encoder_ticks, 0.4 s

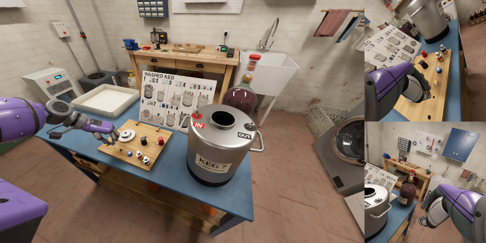R joints 117 95 -58 122 -78 64 -151, 435 -314 392, 17 32 -93, 97 10 21, 20, tips 15 29 125, 24 64 125, 6 64 125, -10 40 66. L joints 62 91 -60 89 133 -48 -79, 405 454 66, 0 0 -100, -61 79 0, 3, tips 16 -38 125, 23 -54 125, 6 -57 126, -10 -41 58. Torso joints 396. Base. Head 18 43. Camera 176 26 522, 70 23 -68, 32 -95 0
3384,3134,1391,3431,1156,2776,324,20,15,29,125,24,64,125,6,64,125,-10,40,66,2755,3082,1368,3057,3557,1505,1153,3,16,-38,125,23,-54,125,6,-57,126,-10,-41,58,396,0,0,2048,2258,2532

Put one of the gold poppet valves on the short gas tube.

3384,3134,1391,3431,1157,2776,324,20,15,29,125,23,65,125,6,64,125,-10,40,66,2764,3102,1382,3074,3553,1488,1174,0,16,-47,122,22,-51,123,6,-51,123,-10,-42,56,396,0,0,2048,2258,2532
